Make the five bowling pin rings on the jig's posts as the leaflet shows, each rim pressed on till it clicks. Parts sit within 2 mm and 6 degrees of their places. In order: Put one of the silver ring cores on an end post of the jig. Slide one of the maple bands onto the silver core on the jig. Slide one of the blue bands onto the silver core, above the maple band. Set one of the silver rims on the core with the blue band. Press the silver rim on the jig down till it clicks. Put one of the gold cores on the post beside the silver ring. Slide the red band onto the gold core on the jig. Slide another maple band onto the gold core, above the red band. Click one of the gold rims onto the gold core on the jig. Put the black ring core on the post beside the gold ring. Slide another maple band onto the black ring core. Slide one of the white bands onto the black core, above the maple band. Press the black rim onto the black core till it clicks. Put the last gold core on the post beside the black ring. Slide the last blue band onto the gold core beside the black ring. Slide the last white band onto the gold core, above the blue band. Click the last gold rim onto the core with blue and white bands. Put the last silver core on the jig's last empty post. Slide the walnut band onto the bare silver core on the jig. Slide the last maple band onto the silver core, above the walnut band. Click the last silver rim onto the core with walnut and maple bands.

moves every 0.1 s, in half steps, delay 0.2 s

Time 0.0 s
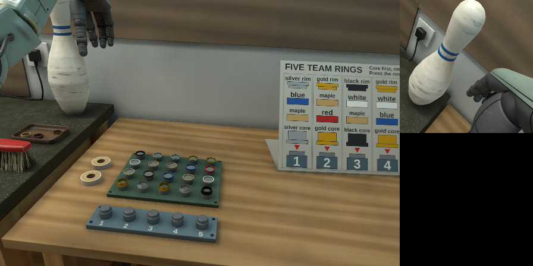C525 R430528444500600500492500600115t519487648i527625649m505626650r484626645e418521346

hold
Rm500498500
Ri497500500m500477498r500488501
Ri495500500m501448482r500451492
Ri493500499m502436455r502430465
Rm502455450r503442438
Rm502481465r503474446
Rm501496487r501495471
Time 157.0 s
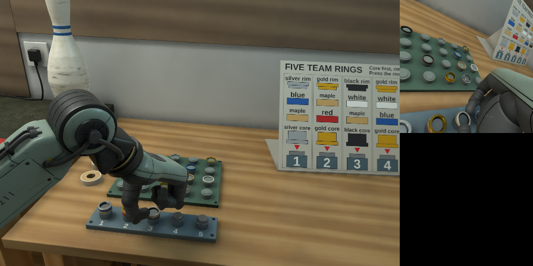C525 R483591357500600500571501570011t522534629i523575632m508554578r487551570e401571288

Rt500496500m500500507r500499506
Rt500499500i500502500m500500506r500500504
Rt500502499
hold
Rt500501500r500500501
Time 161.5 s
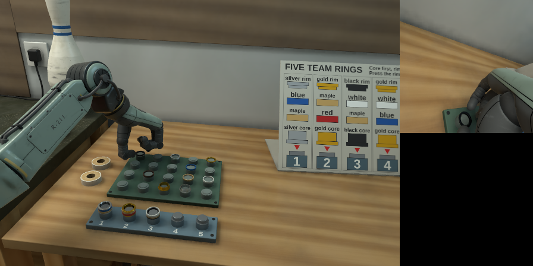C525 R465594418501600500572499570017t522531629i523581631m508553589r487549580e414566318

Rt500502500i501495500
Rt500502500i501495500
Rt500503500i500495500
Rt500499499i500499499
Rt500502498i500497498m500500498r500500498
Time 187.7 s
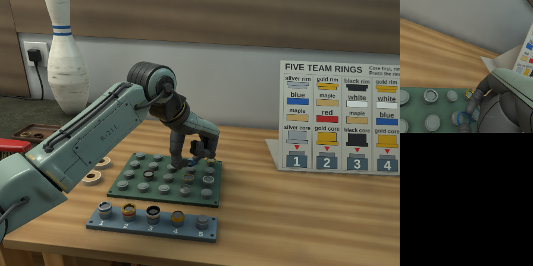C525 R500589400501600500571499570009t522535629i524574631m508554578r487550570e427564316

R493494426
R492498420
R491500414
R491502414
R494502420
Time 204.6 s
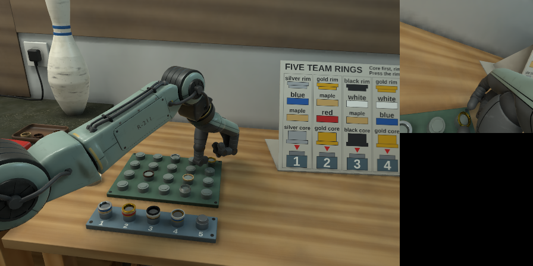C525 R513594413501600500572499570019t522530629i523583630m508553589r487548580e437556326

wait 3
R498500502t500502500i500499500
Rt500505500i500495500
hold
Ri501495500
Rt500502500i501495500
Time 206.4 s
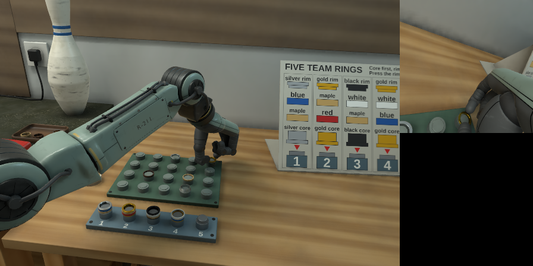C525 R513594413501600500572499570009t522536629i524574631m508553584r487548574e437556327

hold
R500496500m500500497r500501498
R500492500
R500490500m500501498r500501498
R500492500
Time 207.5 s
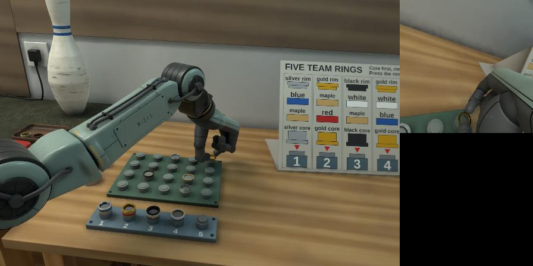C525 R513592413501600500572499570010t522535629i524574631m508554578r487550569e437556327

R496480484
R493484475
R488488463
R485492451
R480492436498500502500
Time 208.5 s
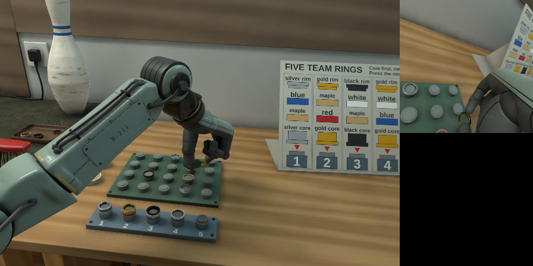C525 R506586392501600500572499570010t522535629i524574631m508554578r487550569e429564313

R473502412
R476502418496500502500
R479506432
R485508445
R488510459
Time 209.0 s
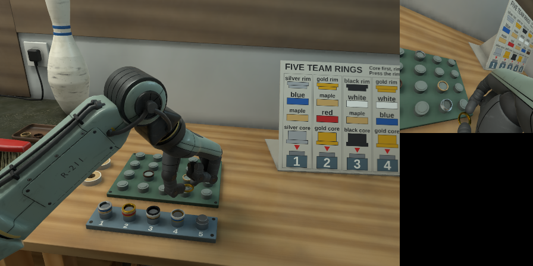C525 R498586366501600500572500570010t522535629i524574631m508554578r487550569e415570297

R491510471
R496512482
R499514492
R500510498
hold
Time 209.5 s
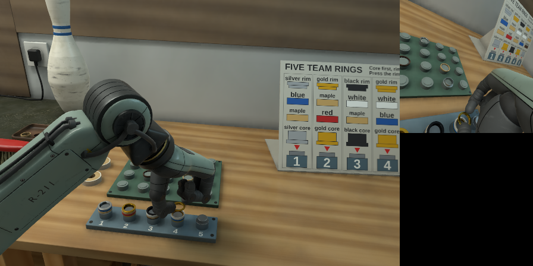C525 R495588357500600499572500570010t522535629i524574631m508554578r487550569e411571293

hold
hold
R498500498
hold
R500502498
hold
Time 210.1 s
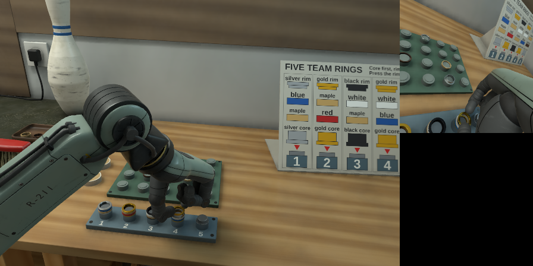C525 R495590357500600499572501570010t522535629i524574631m508554578r487550569e410571293

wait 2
R500502498
hold
R500502500
R500504502
hold
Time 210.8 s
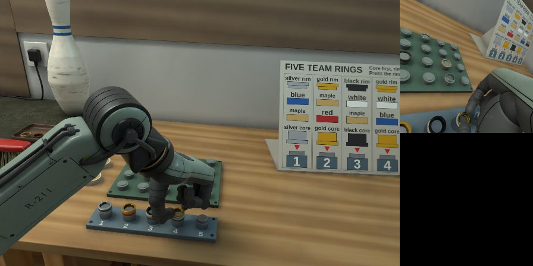C525 R495590356500600499572501570010t522535629i524574631m508554578r487550569e410571293

hold
R500504500
R500506500
R500508498
hold
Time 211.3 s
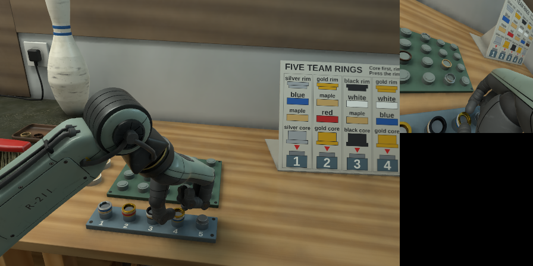C525 R495591356500600499572501570010t522535629i524574631m508554578r487550569e410571293

R500510500
hold
hold
hold
R500504500
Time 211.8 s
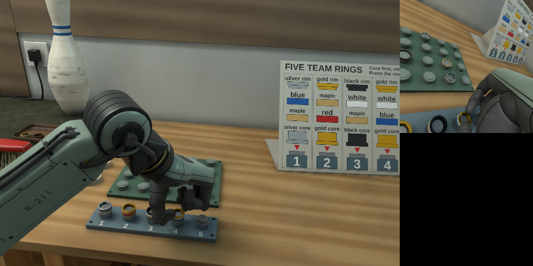C525 R495591356500600499572501570009t522536628i524573630m508554578r487550569e409571293

R500498500
R500496498
R500494498
R498494500
R500496500
hold
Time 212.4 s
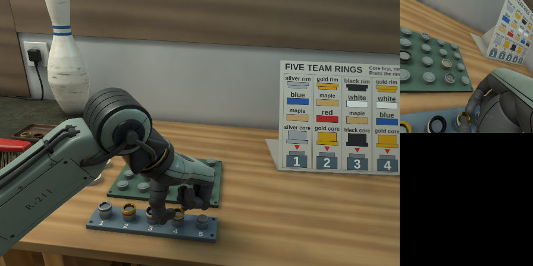C525 R495590356500600499572501570009t522536629i524573630m508554578r487550569e410571293

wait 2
R500502500
R500506500
R500506500
R500504498
hold
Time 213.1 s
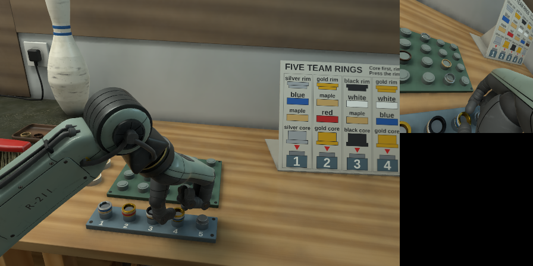C525 R495591356500600499572501570009t522536629i524573630m508554578r487550569e410571293

hold
Rt500502499i500497499
Rt500501500i500499500
Rt500499500i500501500
hold
Rt500498500i500501500
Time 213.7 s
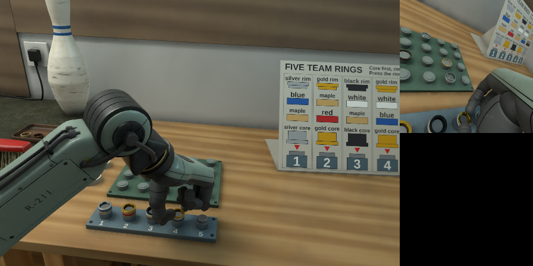C525 R495591356500600499572501570009t522536629i524573631m508554578r487550569e410571293

Ri500502500
Rt500495501i500504500
Rt500491501i499508500m500499503r500499503
Rt500491502i499507500m500499507r500499506
Rt499497500m500500507r500499507
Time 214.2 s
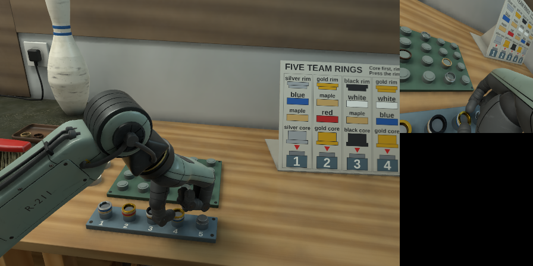C525 R495591356500600499572501570014t523533629i524577630m508554578r487550569e409571292

Rt500502499m500500507r500499506
Rt500503499m500500505r500499504
hold
Rr500500501
Rm500500501r500500501
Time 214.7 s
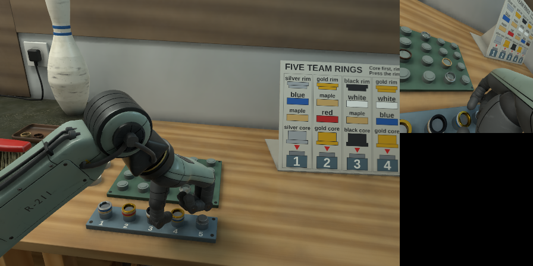C525 R495591356500600499572501570020t522529629i523583630m508553588r487548578e409571292

R500498502
R498486504
R499476508
R500478522
R504484536
R505490550
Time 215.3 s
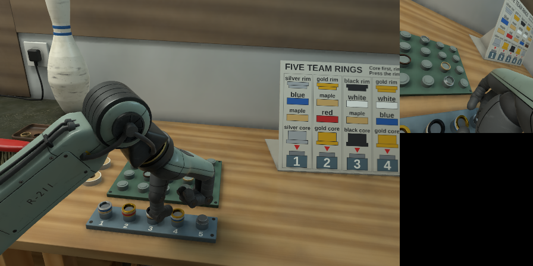C525 R495587359500600499572501570019t522530629i523583630m508553589r487548580e412570294

R506494560502500500500
R506498564
R506502562
R505506552
R504508538
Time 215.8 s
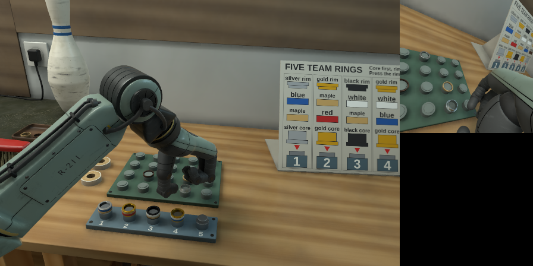C525 R497586373500600499572501570019t522530629i523583630m508553589r487548580e417569300

R502514524
R501520512
R498514504
hold
hold
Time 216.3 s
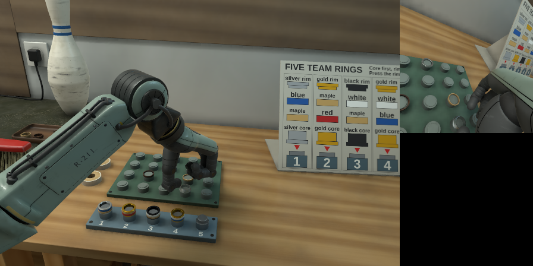C525 R498590380500600499572501570019t522530629i523583630m508553589r487548580e420568304

hold
R500506500
R500512498
R500516498
R502514498
hold
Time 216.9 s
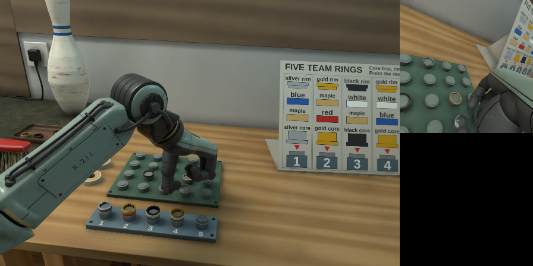C525 R498591380500600499572500570019t522530629i523583630m508553589r487548580e419568304

R500502500
hold
hold
R500498502
R500496502t500502500i500498500
Rt500505500i501495500
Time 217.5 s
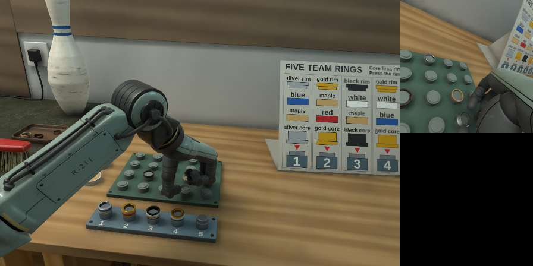C525 R498593380500600500572500570019t522530629i523583630m508553589r487548580e419569303

hold
Ri501495500
Rt500502500i500495500
Ri500495500
Rt500502500i500495500
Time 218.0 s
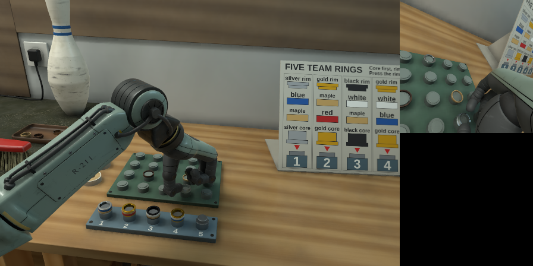C525 R498593380500600500572500570011t523535629i524577630m508553589r487548580e419568303

Rt500503499i501495500
Rt500504500i501495500
Rt500499500i500499500
Rt500501498i500498498m500500499r500500499
Rt500503498i500497498m500499496r500500496
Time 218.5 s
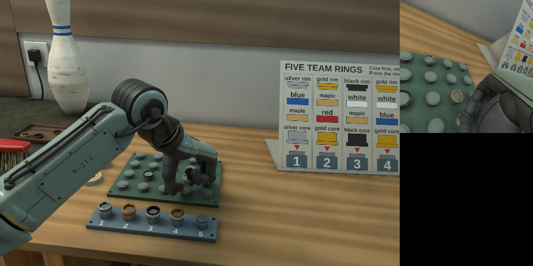C525 R498593380500600500572500570006t523537629i524571631m508553589r487548580e419568303

hold
Rt500504499i501496499m500500496r500500496
Rm500500496r500500497
Rt500504498i501495498m500500496r500500497
Rm500500496r500501497
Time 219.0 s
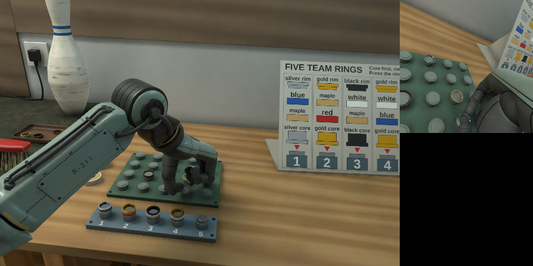C525 R498593380500600500572500570006t523537629i524571631m508552585r487548575e419568303

hold
R500496500m500501497r500501498
R500492500
R500490500m500501498r500501498
R500492502
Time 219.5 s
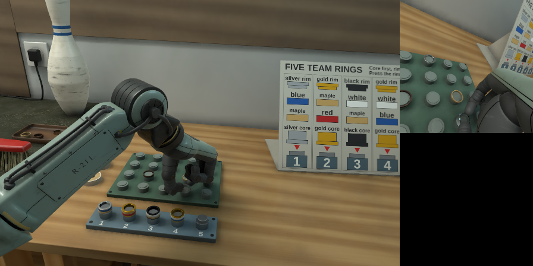C525 R498592380500600500572500570007t523537629i524571631m508553579r487549571e419568303

hold
hold
hold
hold
R499488494
R503478488
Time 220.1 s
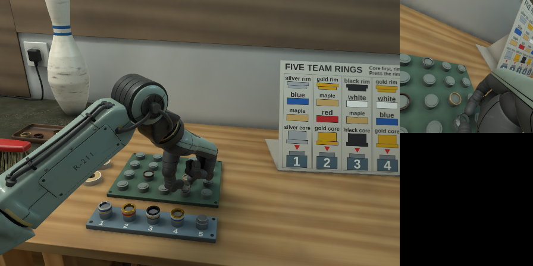C525 R498591381500600500572500570007t523537629i524571631m508554578r487550569e420568304

R508478477
R515484464502500500500
R521490448
R524494437
R524500435
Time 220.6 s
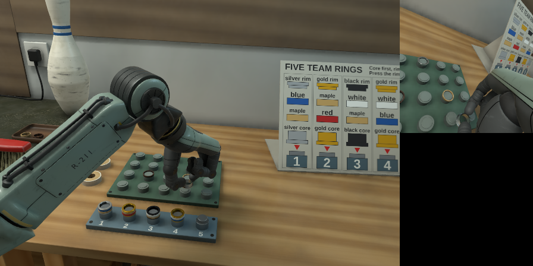C525 R499587376500600500572499570007t523537629i524571631m508554578r487550569e420568303

R524504437
R521506448498500498500
R518508460
R512512475
R505516485
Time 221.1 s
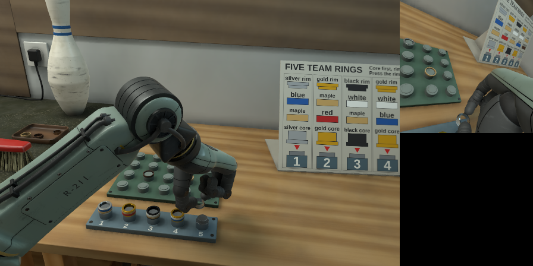C525 R506587358501600500571499570007t523537629i524571631m508554578r487550569e419569297

R501512494
hold
hold
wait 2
R500502500
R500504500
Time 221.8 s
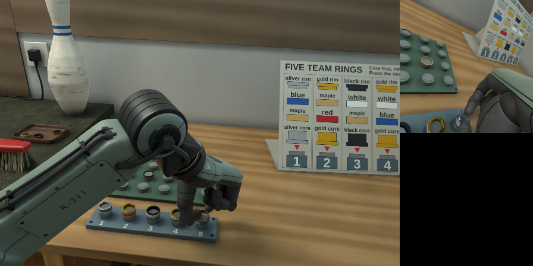C525 R507590355501600500571499570007t523537629i524571631m508554578r487550569e418570296

R498506500
hold
hold
hold
hold
R502500500
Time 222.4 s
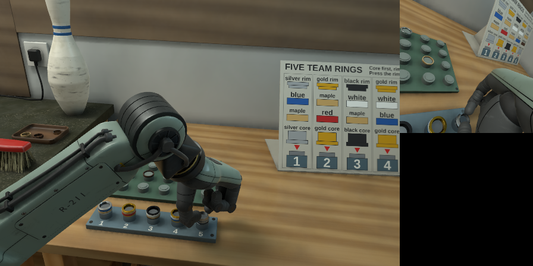C525 R507591355501600500571499570007t523537629i524571631m508554578r487550569e417570296

R502502500
R500502500
R500504500
R500506500
hold
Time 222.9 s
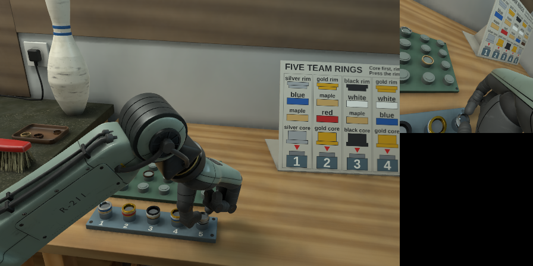C525 R507591355501600500571499570007t523537629i524571631m508554578r487550569e418570296

hold
hold
Rt500502500i500497499
Rt499500500i500499500
Rt500499500i500501500
hold
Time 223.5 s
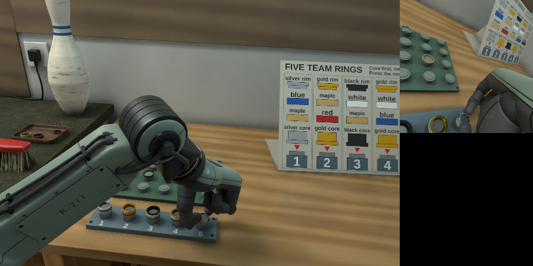C525 R507592355501600500571499570007t523537629i524571631m508554578r487550569e417570295

Rt500498500i500502500
Rt500496500i499507500m500499505r500499505
Rt500493500i499510499m500499508r500499507
Rt500493501i499509499m500499509r500499507
Rt500497500m500500506r500499505
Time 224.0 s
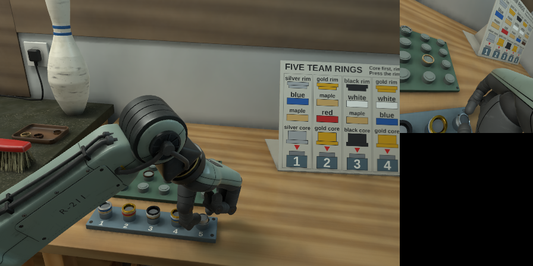C525 R507592355501600500571499570011t522534629i524574631m508553579r487550570e417570295

Rt500501499m500500504r500499503
Rt500502499r500500502
hold
hold
R498490502
R496480504
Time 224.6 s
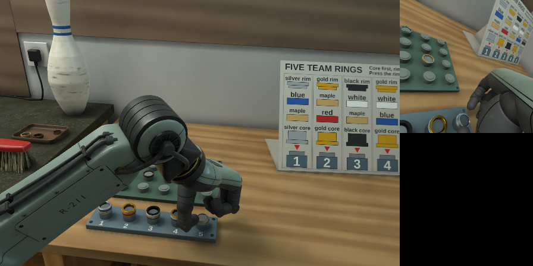C525 R507592355501600500571499570019t522529629i523583630m508552589r487548579e417570295

R491478511
R482482520
R471488533
R462492546
R451496557
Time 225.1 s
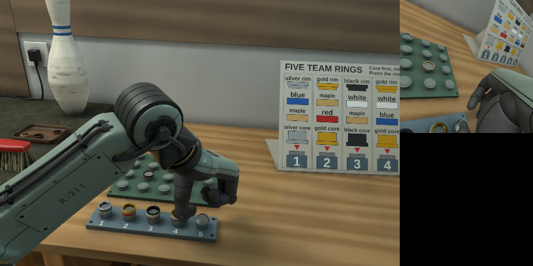C525 R505587358501600500572499570019t522530629i523583630m508552589r487549579e417570297

R442500564
R440500568
R441500570
R445502570
R448504565
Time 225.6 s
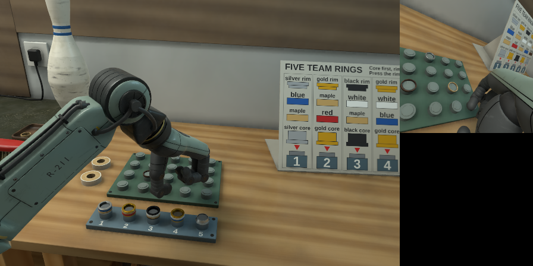C525 R490587375502600500572499570019t522530629i523583630m508552589r487549579e414570300

R451504557
R457506549
R467508535502500502500
R478510524
R487514515
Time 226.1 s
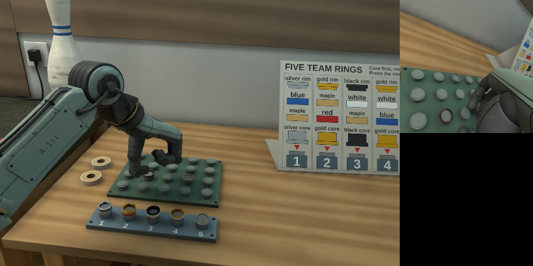C525 R477588391502600500572499570019t522530629i523583630m508552589r487549579e412569304

R495516507
R498512502
hold
hold
hold
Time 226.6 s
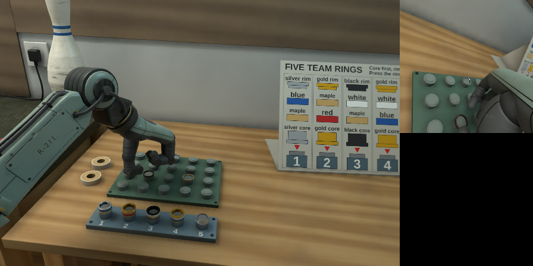C525 R475591394501600500572499570019t522530629i523583630m508552589r487549579e412569304

R500504498
R502510496
R502512496
R500510498
hold
R500502500
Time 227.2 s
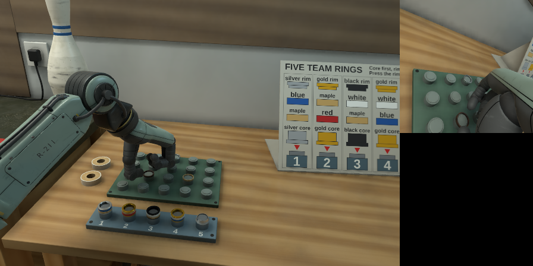C525 R475593394501600500572499570019t522530629i523583630m508552589r487549579e411570303

hold
hold
R498500500
R498500502t500501500i500499500
Rt500505500i500495500
hold
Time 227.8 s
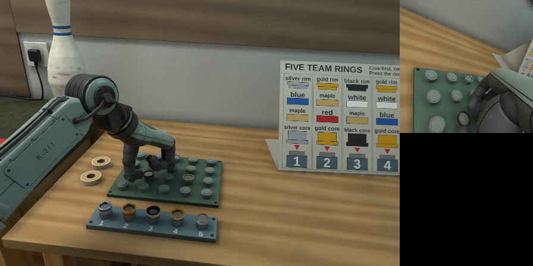C525 R475594394501600500572499570019t522530629i523582630m508552589r487549579e411570303

Ri500495500
Rt500502500i501495500
Ri501495500
Rt500502500i501495500
Rt500503500i500498500
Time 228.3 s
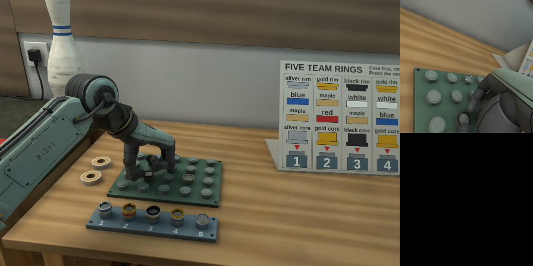C525 R475594394501600500572499570010t522535629i524575630m508552589r487549579e411570303

Rt500501499i500499499
Rt500502498i500497498m500500497r500500497
Rm500499496
Rt501504498i501495498r500500496
Rm500500496r500500497
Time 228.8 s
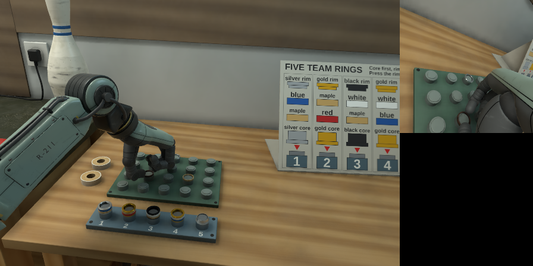C525 R475594394501600500572499570009t522536629i524574631m508552587r487549577e411570303

Rt500503499m500500496r500500497
Rm500500496r500500497
R500498500m500500496r500501497
R502488500
R504476496m500501498r500501498
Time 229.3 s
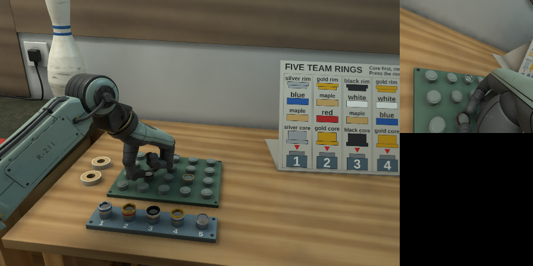C525 R475594394501600500572499570008t522536629i524574631m508552581r487549573e411570303

R511476487
R518480478m500501499r500501498
R527486467
R538490456
R547492445
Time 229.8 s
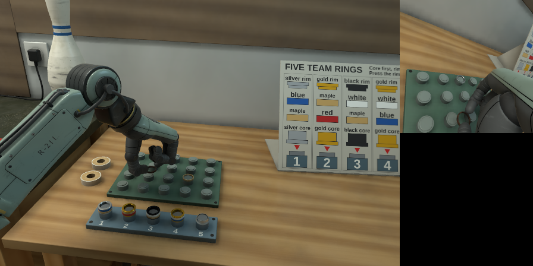C525 R479588389501600501572499570009t522535629i524574631m508553578r487551569e412569303

R554494436
R557496430500500500500
R561496426
R561498428500500500500
R558500434
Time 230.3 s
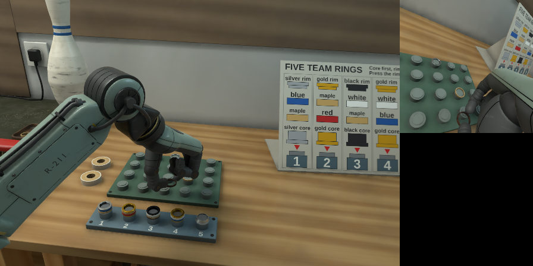C525 R492587373500600501571499570009t522535629i524574631m508553578r487551569e414570299

R549504443500500500500
R539506452
R529506465
R522508476
R513512487
